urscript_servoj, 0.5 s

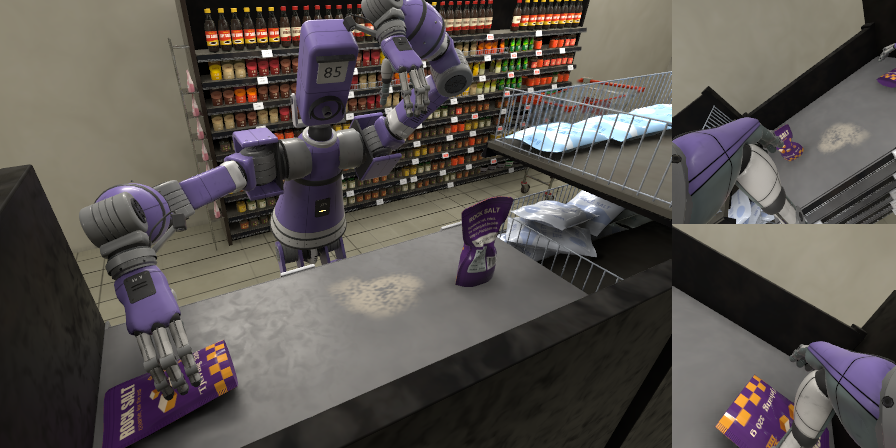R joints 108 58 -60 55 86 -69 -8, 621 -456 77, 16 14 -98, 98 6 17, 96, tips 15 -29 113, 22 122 114, 4 123 115, -13 123 111. L joints 159 29 -73 93 104 -112 69, 349 67 319, 0 0 -100, -100 0 0, 96, tips 15 12 123, 21 -106 124, 4 -106 125, -13 -107 122. Torso joints 490. Camera 1065 -404 516, -79 35 -50, 42 91 -2
servoj([1.8873, 1.0182, -1.0432, 0.9643, 1.5088, -1.2086, -0.1417]) # right
rq_move(0) # right
set_thumb([0.015, -0.029, 0.113]) # right
set_index([0.022, 0.122, 0.114]) # right
set_middle([0.004, 0.123, 0.115]) # right
set_ring([-0.013, 0.123, 0.111]) # right
servoj([2.7671, 0.5003, -1.2741, 1.6219, 1.8169, -1.9600, 1.2010]) # left
rq_move(0) # left
set_thumb([0.015, 0.012, 0.123]) # left
set_index([0.021, -0.106, 0.124]) # left
set_middle([0.004, -0.106, 0.125]) # left
set_ring([-0.013, -0.107, 0.122]) # left
set_torso([0.490])

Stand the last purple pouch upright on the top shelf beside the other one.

servoj([1.8946, 0.9470, -1.0333, 0.7376, 1.5198, -1.2322, -0.2052]) # right
set_ring([-0.012, 0.122, 0.112]) # right
